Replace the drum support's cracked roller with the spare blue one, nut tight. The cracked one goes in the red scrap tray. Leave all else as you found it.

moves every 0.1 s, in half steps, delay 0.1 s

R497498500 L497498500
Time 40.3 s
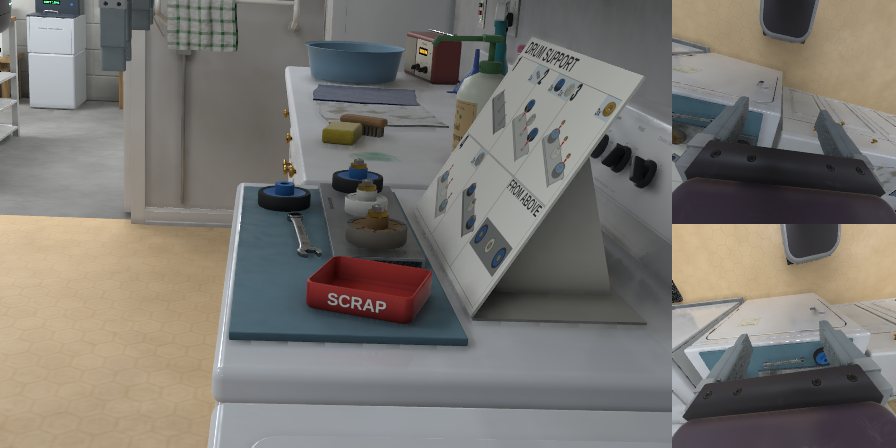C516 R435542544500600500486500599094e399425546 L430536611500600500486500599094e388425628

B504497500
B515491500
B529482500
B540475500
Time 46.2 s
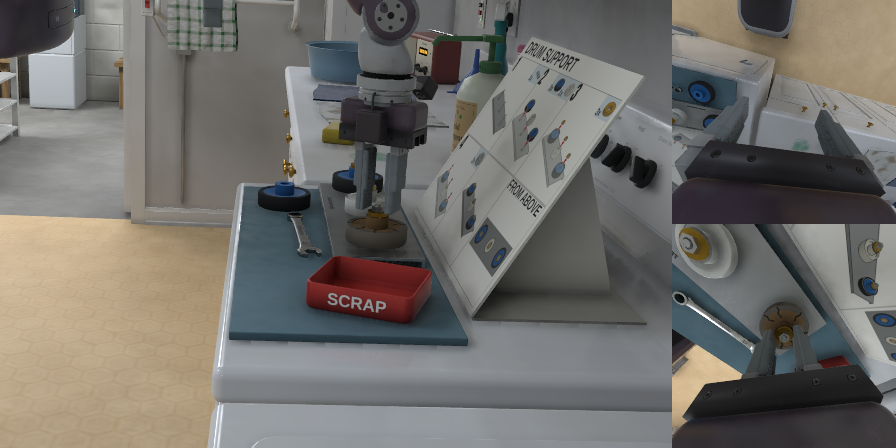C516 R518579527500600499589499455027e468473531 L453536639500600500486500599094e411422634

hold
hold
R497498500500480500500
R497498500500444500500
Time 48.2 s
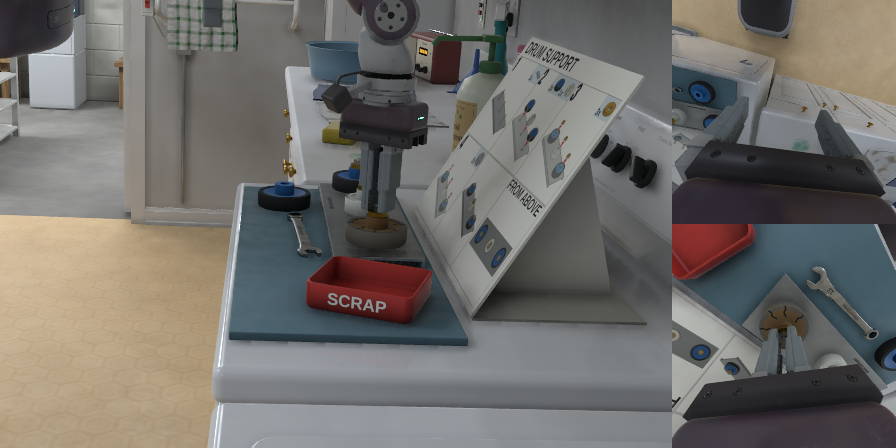C516 R518579527500600500410500544012e468473531 L453536639500600500486500599094e411422634

R497496503500382500500
R496496501500384500500
R496496501500384500500
R496496501500384500500
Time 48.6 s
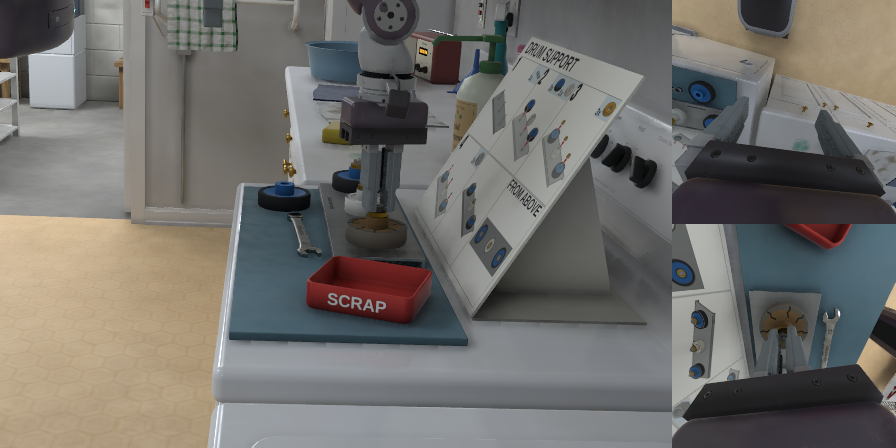C516 R518579527500600500408500462012e467473531 L453536639500600500486500599094e411422634

R496496501500390500500
R496496501500398500500
R496496501500424500500
R496498501500464500500
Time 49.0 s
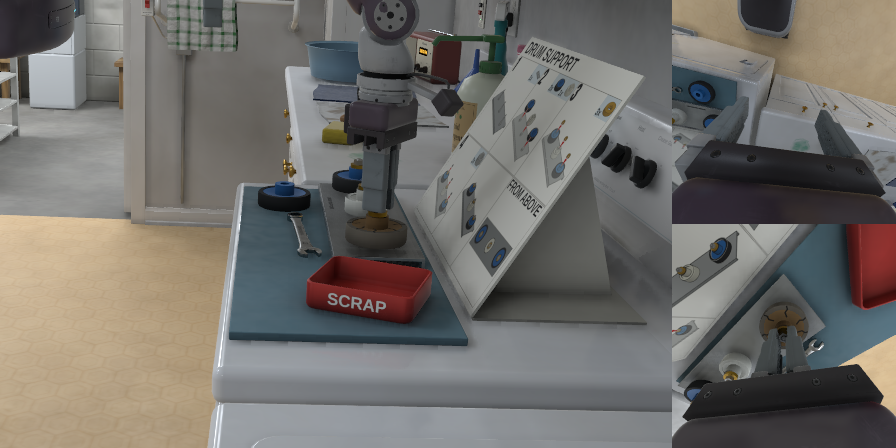C516 R518579527500600500459500409012e467473531 L453536639500600500486500599094e411422634

R496498501500490500500
hold
hold
R497498500500504500510
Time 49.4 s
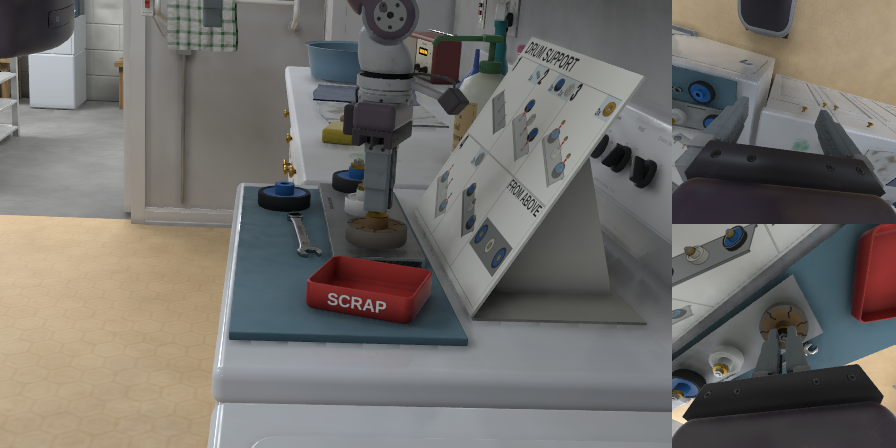C516 R518579527501600500468500405012e467473530 L453536639500600500486500599094e411422634

R497498500500512500507
R497498500500540500500
R499496501500570500500
R499498501500594500500
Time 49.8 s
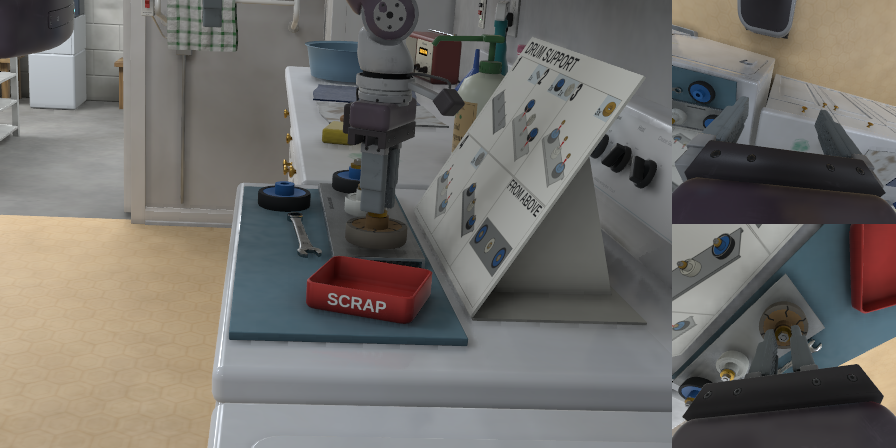C516 R518579527500600500450500413022e467473530 L453536639500600500486500599094e411422634

R499498501500608500500
R497498500500616500500
R497498500500616500500
R497498500500616500500
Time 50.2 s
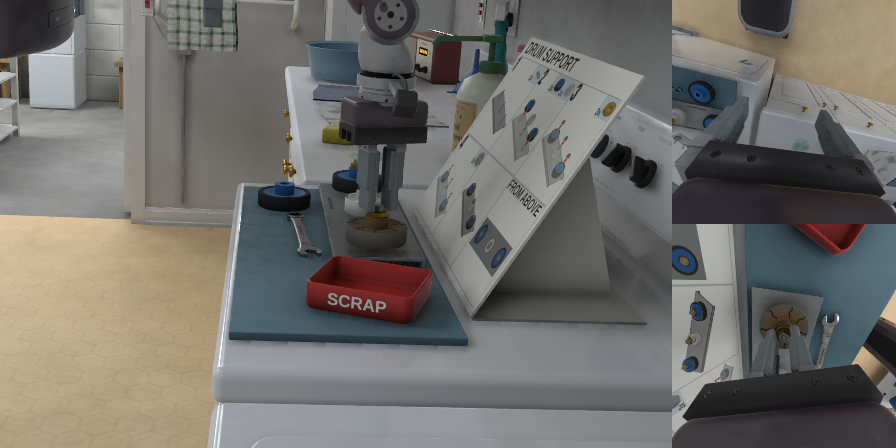C516 R518579527500600500404500472019e467473531 L453536639500600500486500599094e411422634

R497498500500616500500
R499498501500616500500
R499498501500616500500
R497498500500616500500
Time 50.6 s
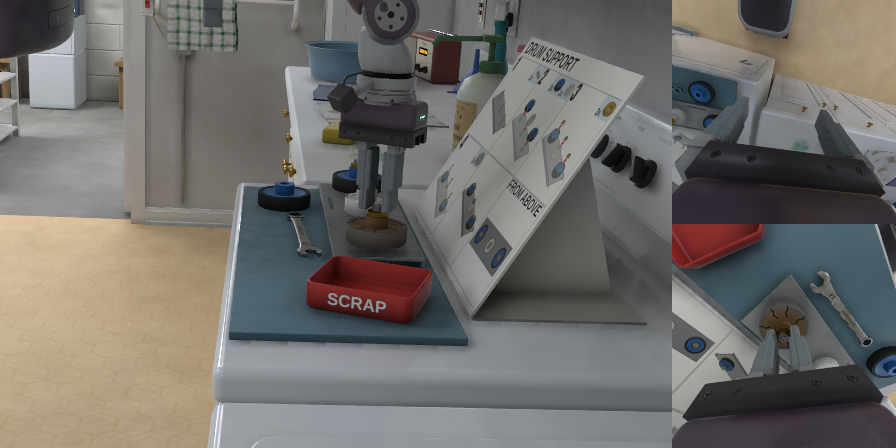C516 R518579527500600500415500553019e467473531 L453536639500600500486500599094e411422634

R497498500501616499500
R497498500501616499500
R499496501500618500500
R500496500500616500500
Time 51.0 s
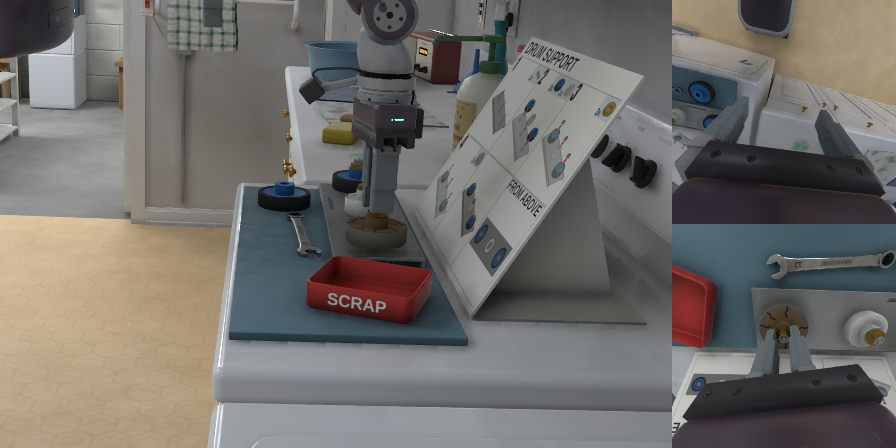C516 R517579527500600500482500598019e467473530 L453536639500600500486500599094e411422634

R499498501500616500500
R497500500500616500500
R497498500501616499500
R497498500501616499500e504494499 Le503502500
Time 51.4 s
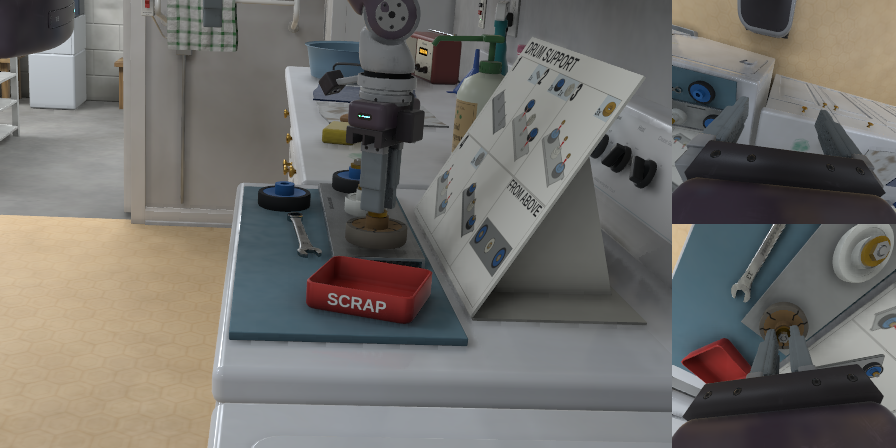C516 R518579527500600500561500579019e467473531 L453536639500600500486500599094e411422634

R497498500500616500500
R497498500500616500500
R499498501500616500500
R499496501501616499500
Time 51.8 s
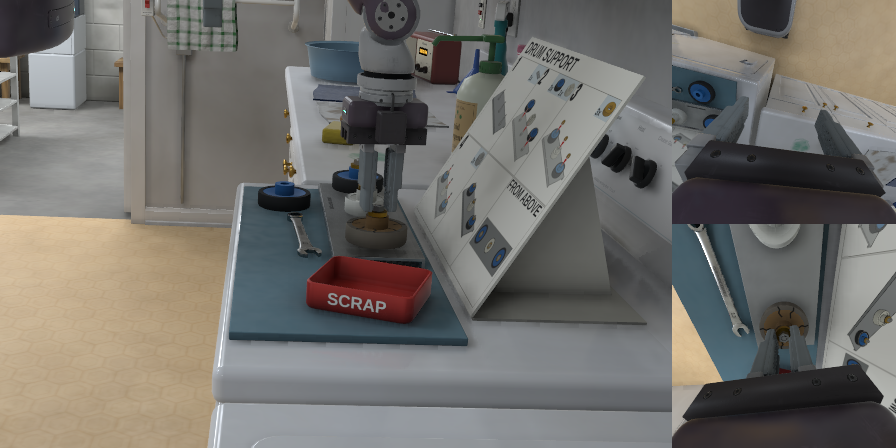C516 R518579527500600500600500507019e468473531 L453536639500600500486500599094e411422634

R497498500500612500500
R497498500500602500500
R497498500499586499500
R497498500499552499500
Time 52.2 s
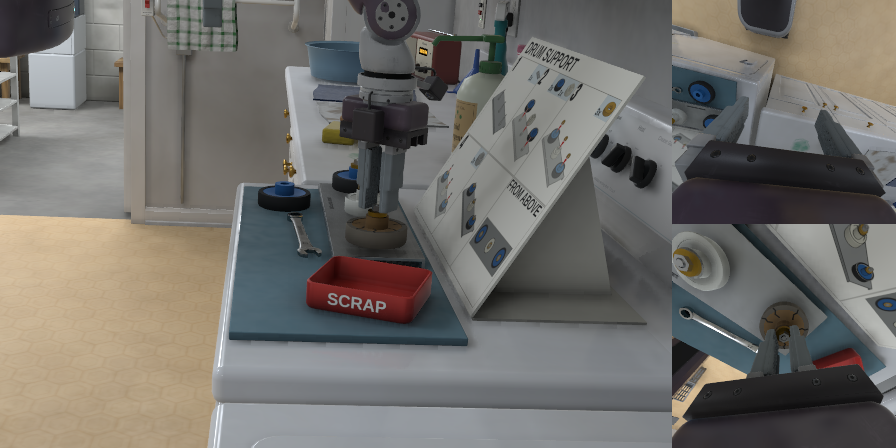C516 R518579527500600500577500436019e468473530 L453536639500600500486500599094e411422634

R497498500500520500500
hold
hold
R499498501500496500481
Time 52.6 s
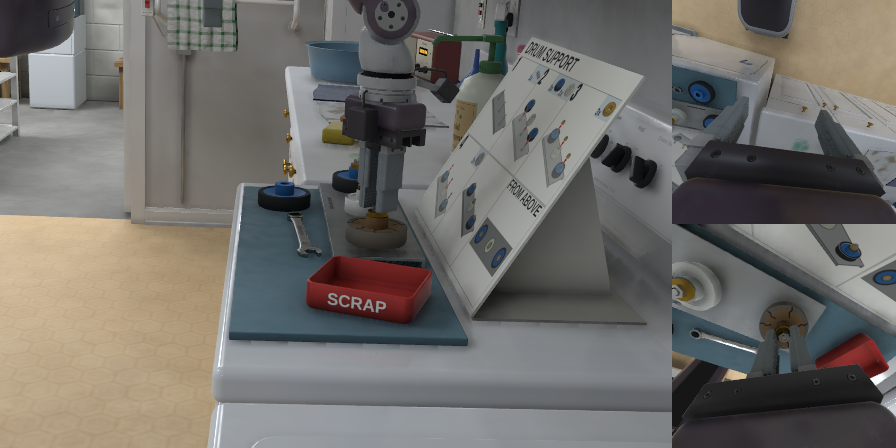C516 R518579527500600500565500424019e468473530 L453536639500600500486500599094e411422634

R499498501500488500500
R499498501500460500500
R499498501500430500500
R499498501500406500500
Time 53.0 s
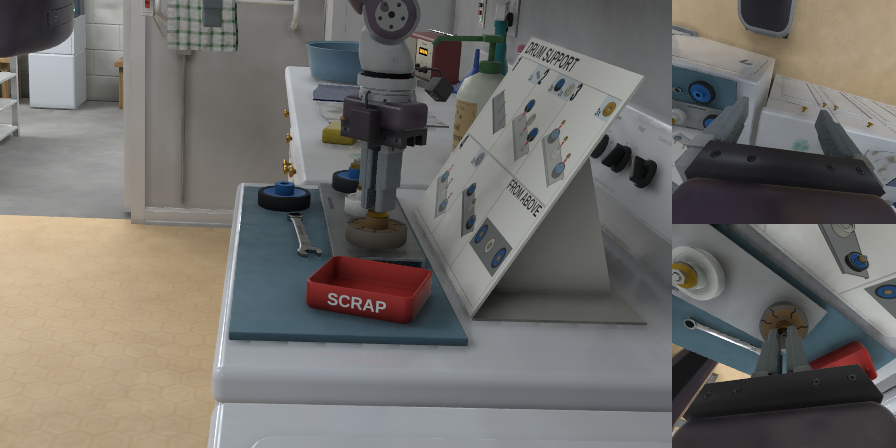C516 R518579527500600500579500438012e468473531 L453536639500600500486500599094e411422634

R499498501500392500500
R499498501500386500500
R499498501500384500500
R499498501500384500500
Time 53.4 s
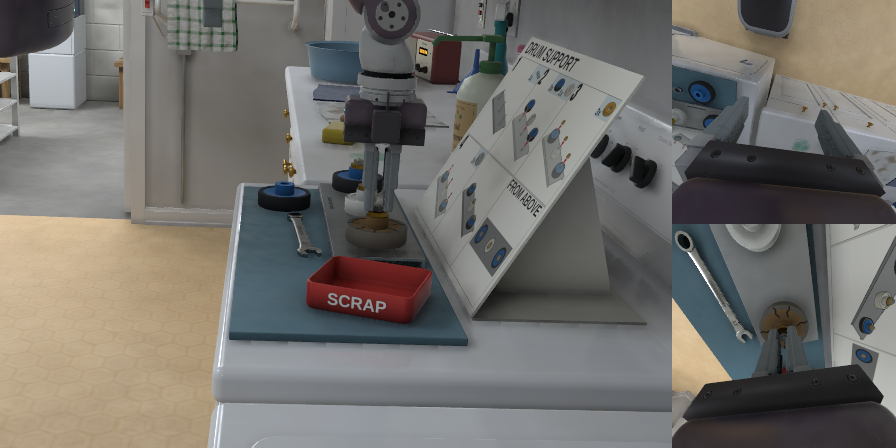C516 R518579527500600500599500511012e468473531 L453536639500600500486500599094e411422634

R497498500500384500500
R497498500500386500500
R497498500500384500500
R496498501500384500500
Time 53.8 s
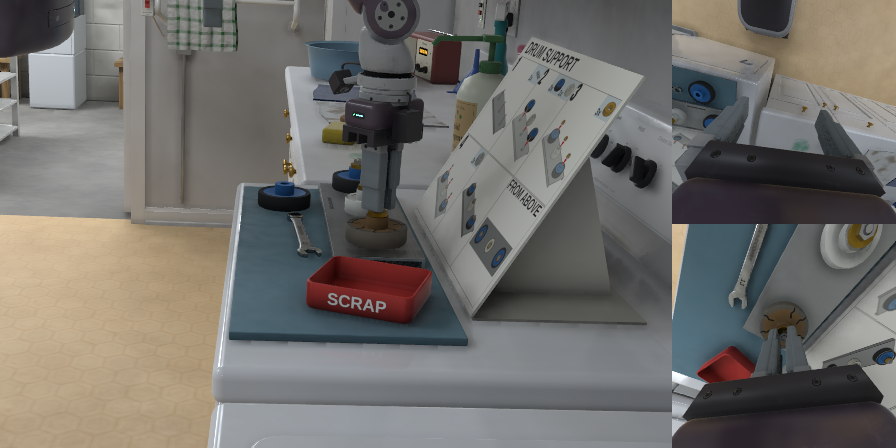C516 R518579527500600500559500581012e468473530 L453536639500600500486500599094e411422634

R496498501500384500500
R496498501500382500500
R497498500499382501500
R497498500499384501500
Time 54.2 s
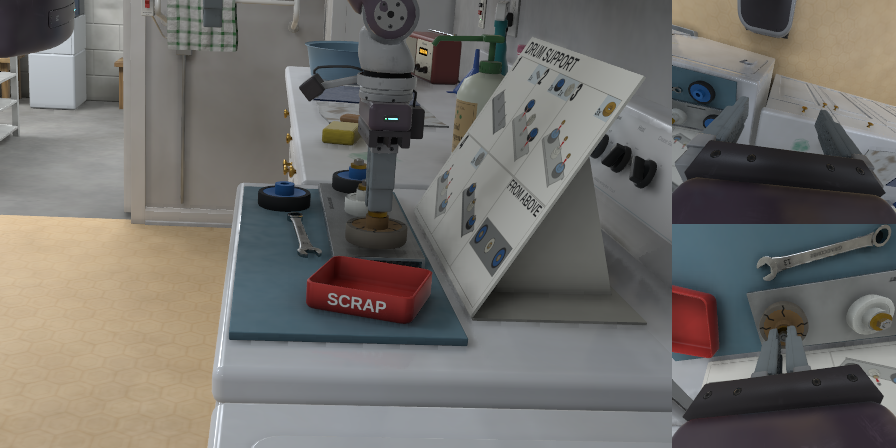C516 R518579527501600500479500598012e467473530 L453536639500600500486500599094e411422634

R497498500500384500500
R497498500500384500500
R497498500499384499500
R497498500499384499500
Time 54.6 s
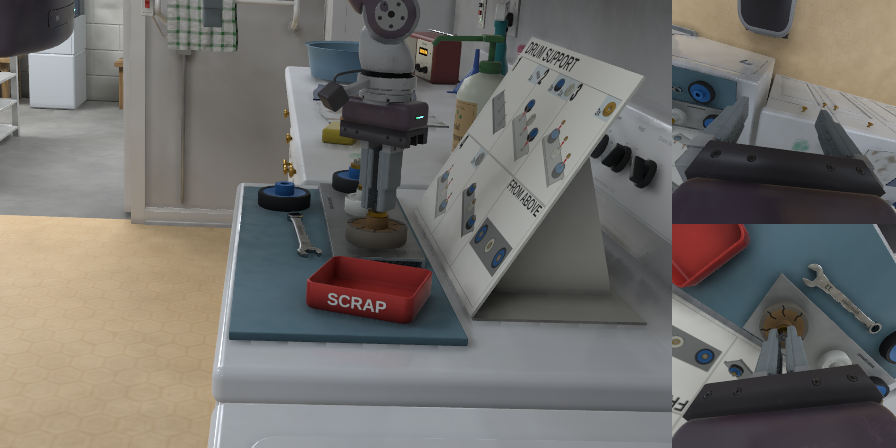C516 R518579527500600500414500550012e468473530 L453536639500600500486500599094e411422634

R497498500499382499500
R497498500499384501500
R497498500499386501500
R497498500500384500500
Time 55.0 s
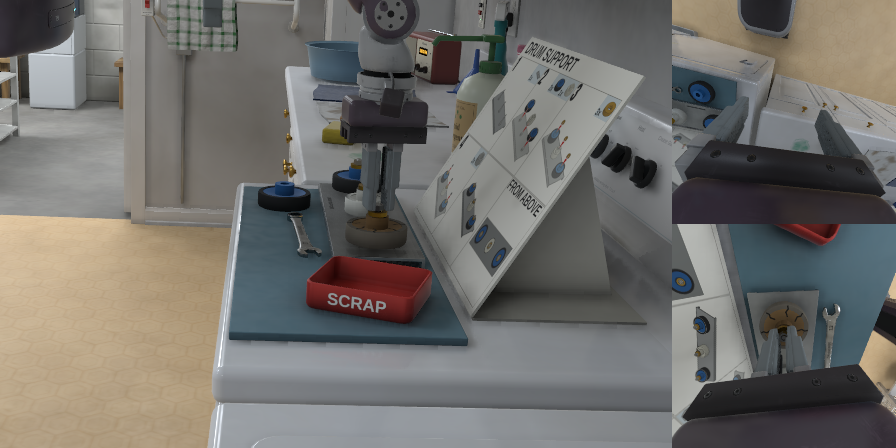C516 R518579527500600500405500470012e467473530 L453536639500600500486500599094e411422634

R497498500500386500500
R497498500499398499500
R497498500499414499500
R497498500500448500500
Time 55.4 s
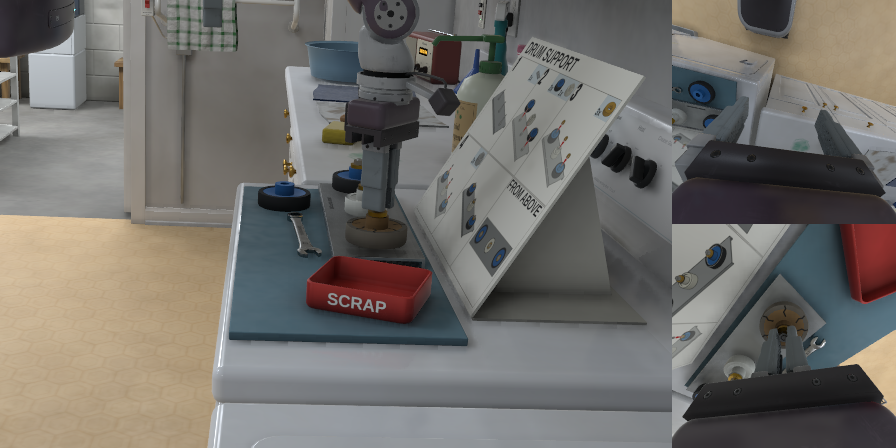C516 R518579527501600500453500412012e467473531 L453536639500600500486500599094e411422634

R497498500500480500500
hold
hold
R499498501500504500510
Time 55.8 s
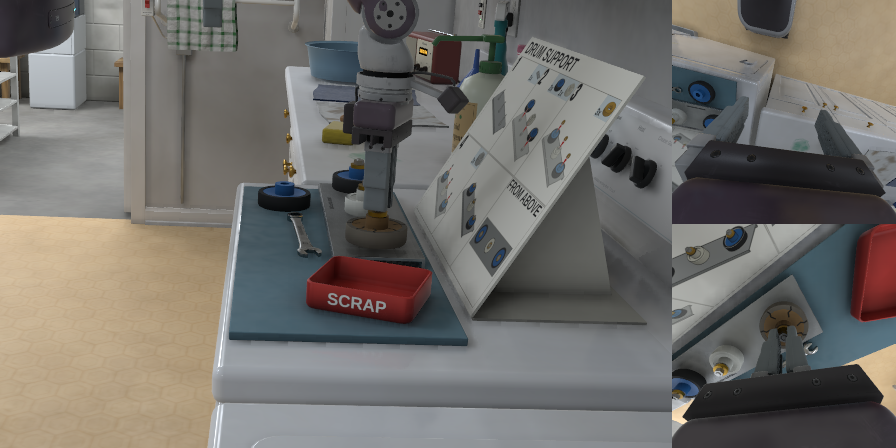C516 R518579527501600500468500405012e467473531 L453536639500600500486500599094e411422634

R499498501500512500507
R497496500500538500500
R497496500500568500500
R497498500500594500500
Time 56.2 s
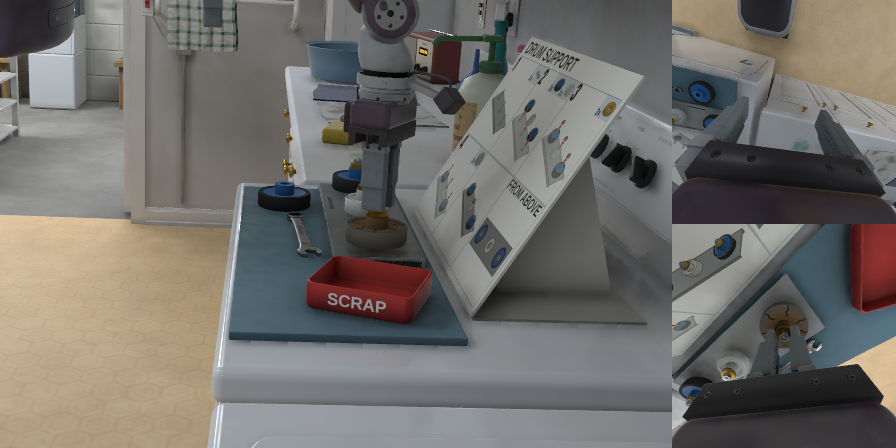C516 R518579527500600500451500413019e467473531 L453536639500600500486500599094e411422634

R499500501500610500500
R499498501500616500500
R497498500500616500500
R497498500500616500500
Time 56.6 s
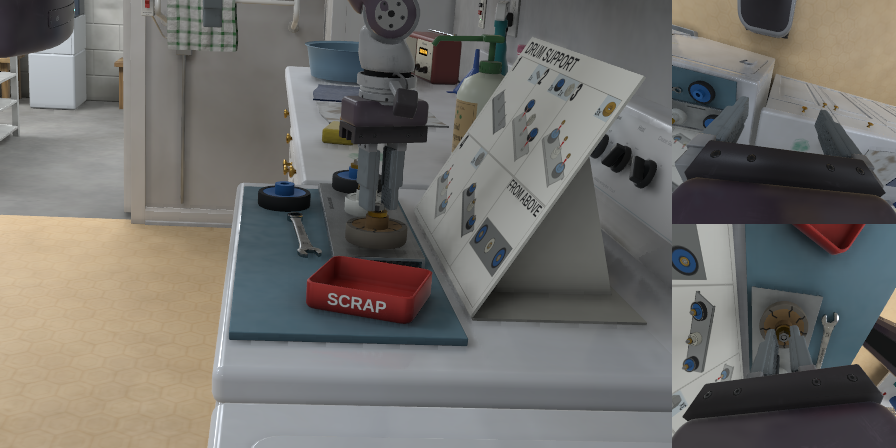C516 R518579527500600500404500473019e467473531 L453536639500600500486500599094e411422634

R497498500500616500500
R499498501500618500500
R499498501500616497500
R497498500500616497500
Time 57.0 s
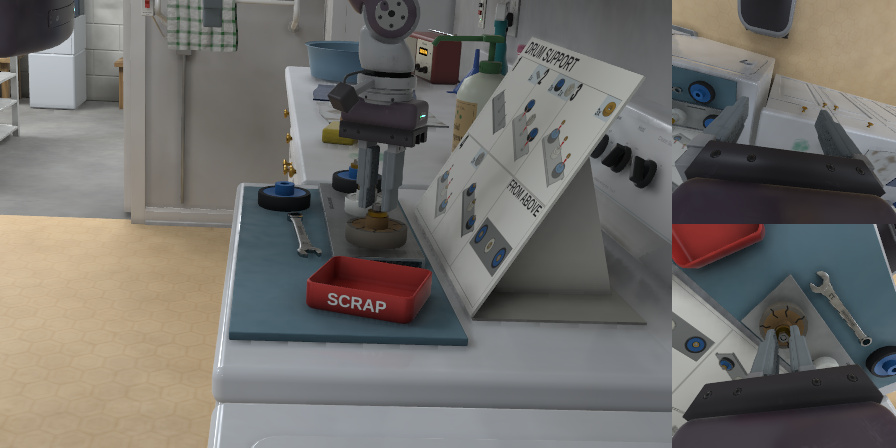C516 R518579527500600500415500553019e467473531 L453536639500600500486500599094e411422634

R497496500500614500500
R499496499501616501500
R499498501501616499500
R497498500501618499500
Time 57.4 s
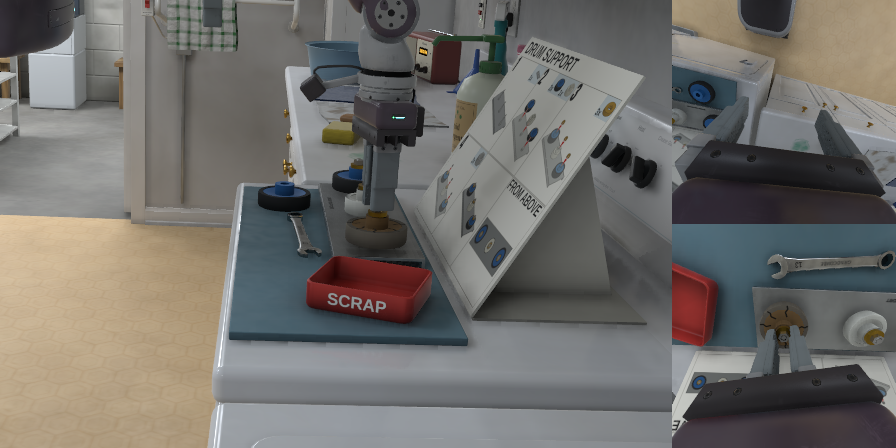C516 R518579527500600500482500598019e467473531 L453536639500600500486500599094e411422634

R497498500500618500500
R497498500500616500500
R499498501500616500500
R499498501501616499500
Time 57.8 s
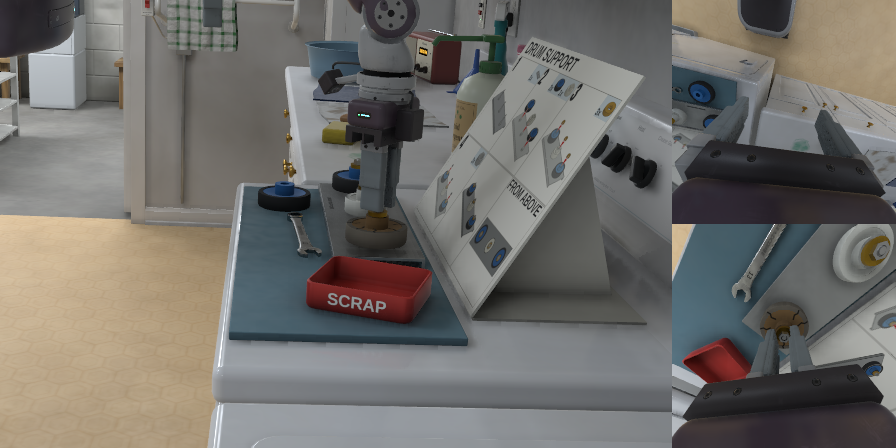C516 R518579527500600500561500579019e467473531 L453536639500600500486500599094e411422634

R499498501501616499500
R497498500501616499500
R497498500500618500500e506496500 Le503502500
R497498500500618500500
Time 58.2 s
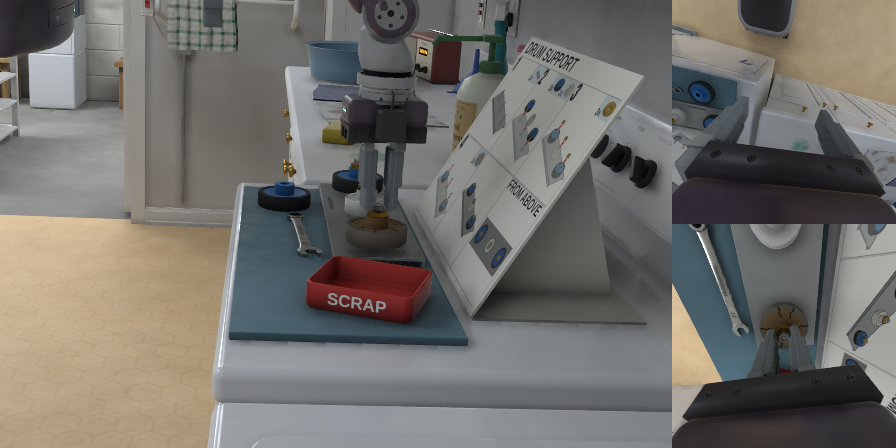C516 R518579527500600500600500508019e467473531 L453536639500600500486500599094e411422634

R497498500500614500500
R497498500500602500500
R497498500500586500500
R497498500499552499500
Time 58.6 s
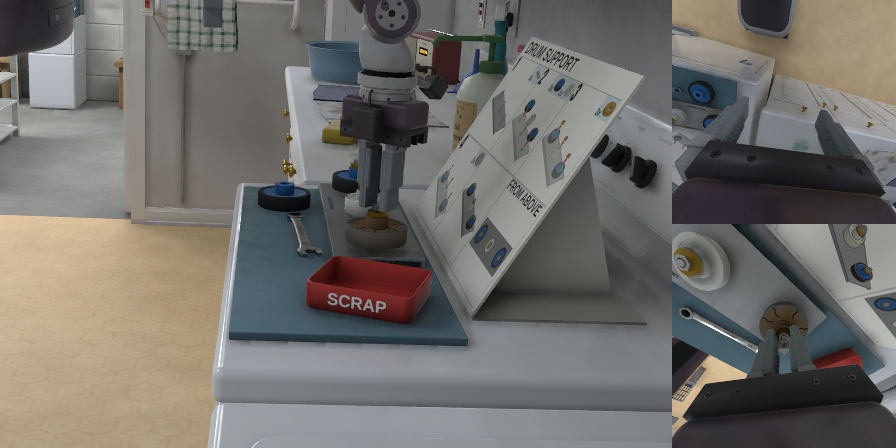C516 R518579527500600500577500436019e468472531 L453536639500600500486500599094e411422634

R499498501499520499500
hold
hold
R497498500501496499481
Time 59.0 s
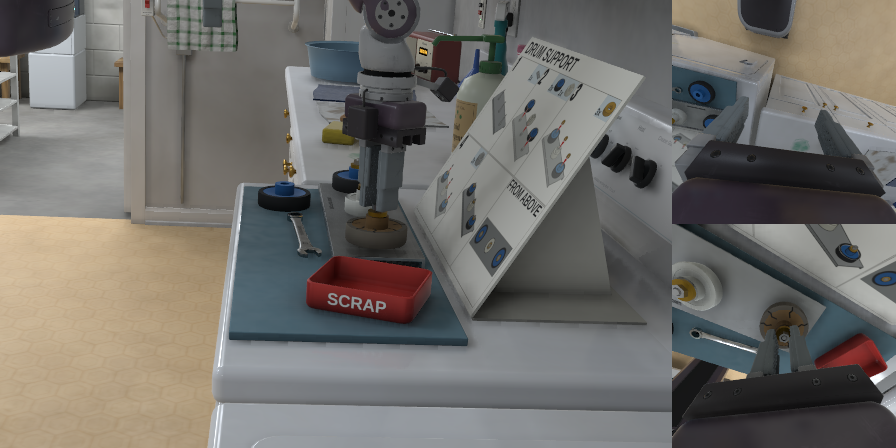C516 R518579527500600499566499425019e468472531 L453536639500600500486500599094e411422634

R497498500500488500500
R497498500500462500500
R497498500500432500500
R497498500500406500500
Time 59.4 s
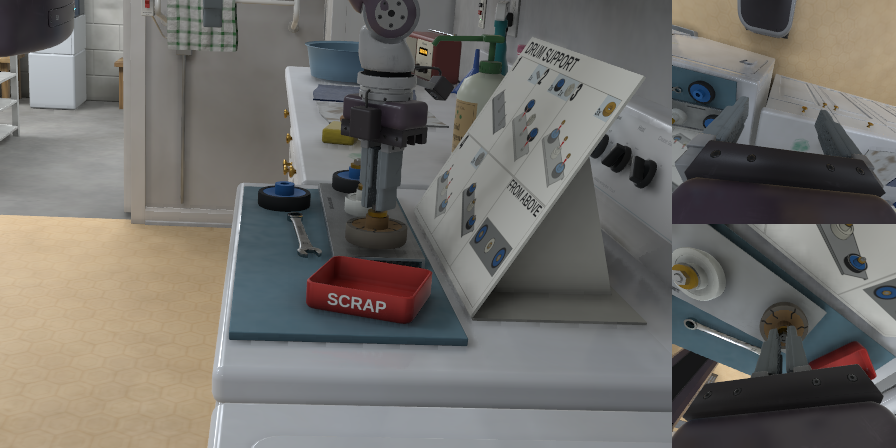C516 R518579527501600500579499438012e468472531 L453536639500600500486500599094e411422634

R497498500500392500500
R497498500499384501500
R497498500499384501500
R497498500500384500500
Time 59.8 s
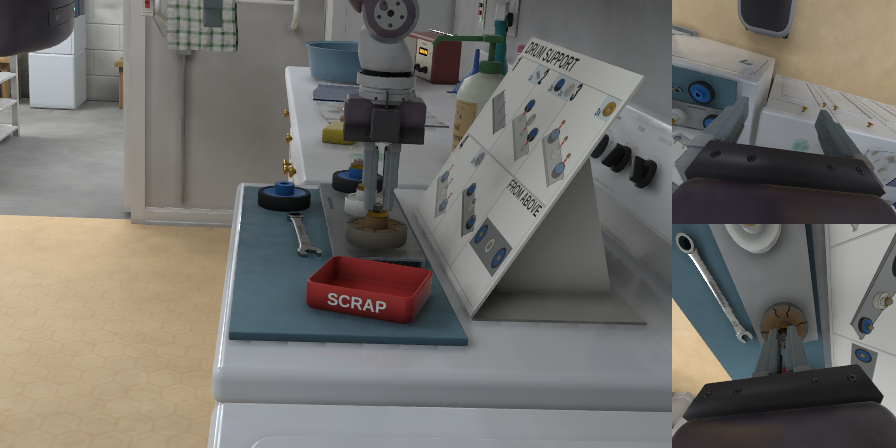C516 R518579528500600500599500511012e468472531 L453536639500600500486500599094e411422634

R499498499500382500500
R499498499500384500500
R499498499500384500500
R499498499497384500500
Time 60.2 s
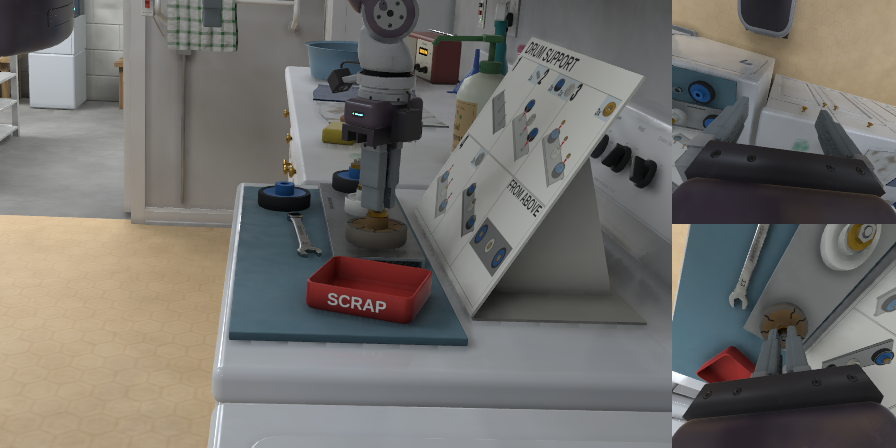C516 R518579527500600500559499581012e468472530 L453536639500600500486500599094e411422634

R500498500499384499500
R500498500500384500500
R499498501500384500500
R499498501499384499500
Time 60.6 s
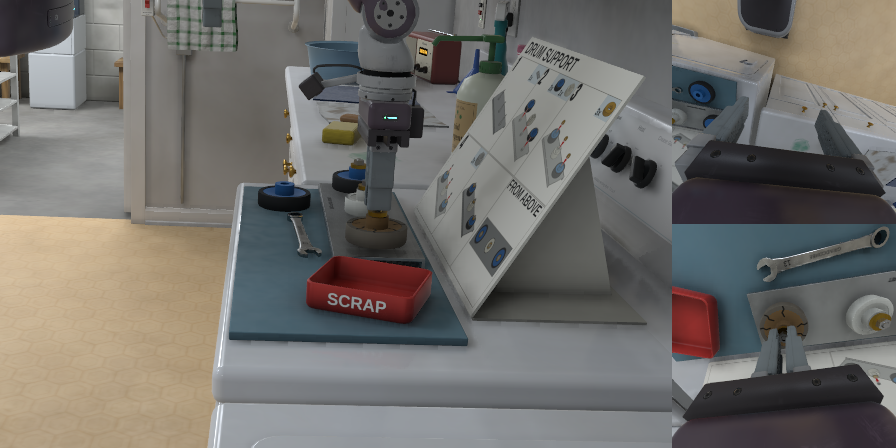C516 R518579527500600500480500598012e468473530 L453536639500600500486500599094e411422634

R499498501499382499500
R499498501500384500500
R499498501499384501500
R499498501499384499500
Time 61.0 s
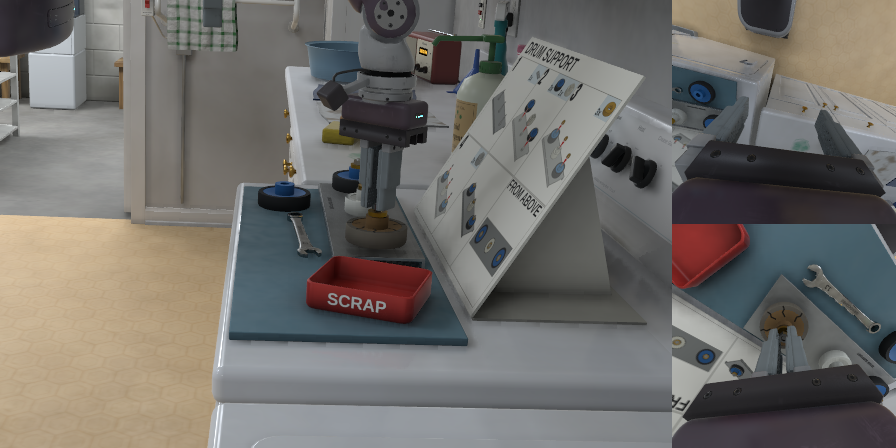C516 R518579527500600500414500550012e467473530 L453536639500600500486500599094e411422634

R499498501499384499500
R499498501500384500500
R497496503500384500500
R497496503500384500500
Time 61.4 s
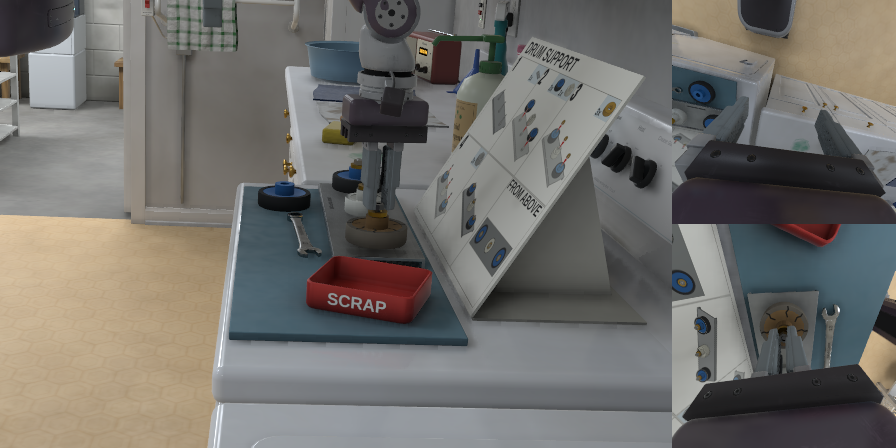C516 R518579527500600500405500469012e467473530 L453536639500600500486500599094e411422634

R497496503500386500500
R496496501500398500500
R496496501500414500500
R496498501500448500500
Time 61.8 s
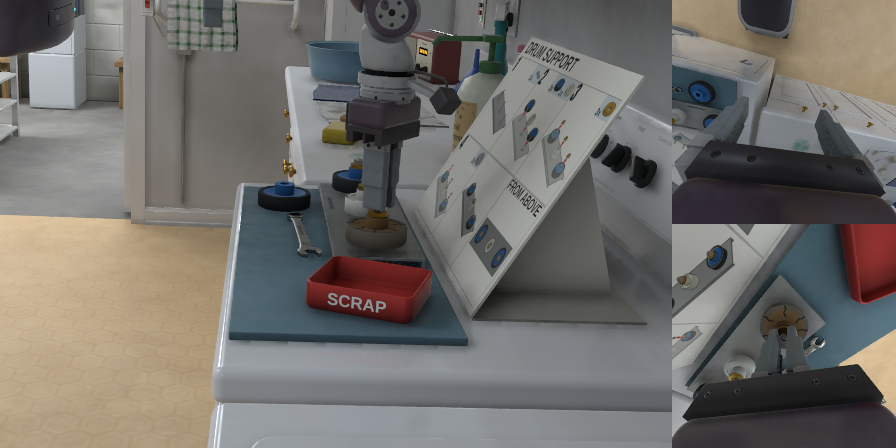C516 R518579527500600500453500412012e467472531 L453536639500600500486500599094e411422634

R496498501500480500500
hold
hold
R496498501500504500510
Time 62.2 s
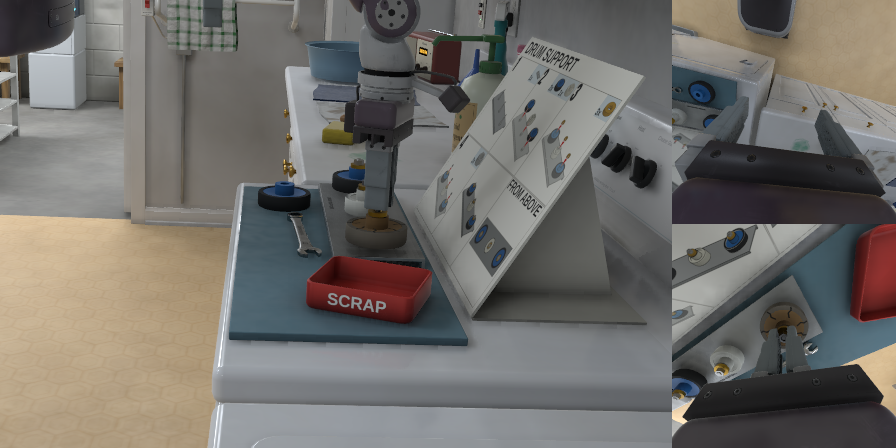C516 R518579527500600500468500405012e467472531 L453536639500600500486500599094e411422634

R496498501500512500508
R496498501500538500500
R499496501500568500500
R500498500500594500500
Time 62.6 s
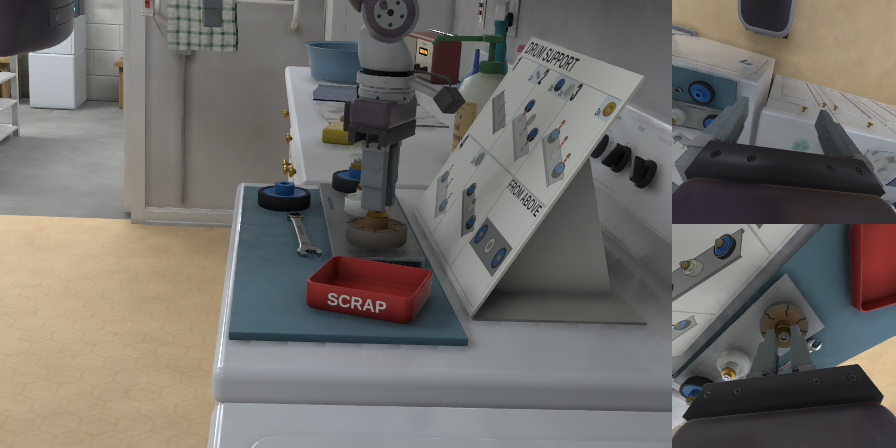C516 R518579527500600500451500413020e467472531 L453536639500600500486500599094e411422634

R499498499500608500500
R497498500500616500500
R497496500499616499500
R497498500500616500500
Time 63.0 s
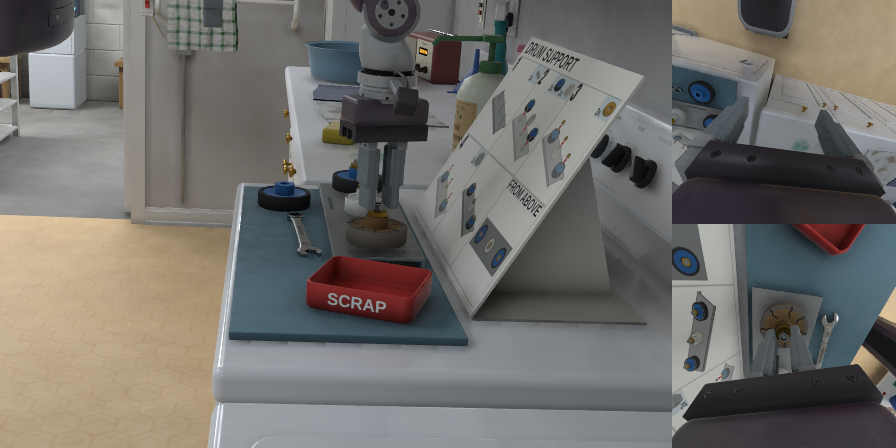C516 R518578527500600500404500472020e467473531 L453536639500600500486500599094e411422634

R497498500501618499500
R497498500501616499500
R499498501500614500500
R499498501500616500500
